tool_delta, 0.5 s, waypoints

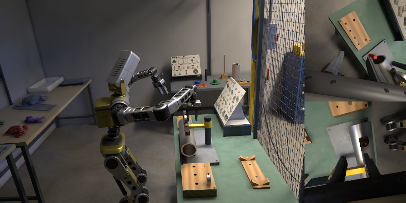R 193 702 1479, 0 100 0, -100 0 5, 42. L 37 676 1987, 41 91 3, 61 -25 -75, 56. Base. Camera 1775, -3 35 94, 100 10 0

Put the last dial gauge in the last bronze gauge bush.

R676449556500500500500 L500500500 B500500500
